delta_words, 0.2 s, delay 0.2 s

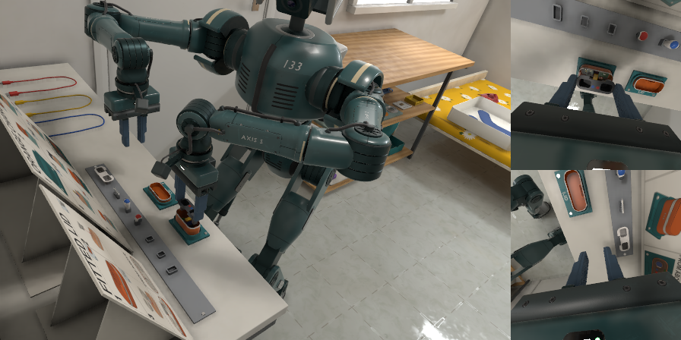R -198 537 797, 1 100 0, -77 1 -64, 28. L -42 573 634, 1 100 0, -63 1 77, 63. Base. Camera 1429, 10 58 81, 98 -17 0

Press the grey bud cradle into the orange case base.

R right 0 L down 22 close 10
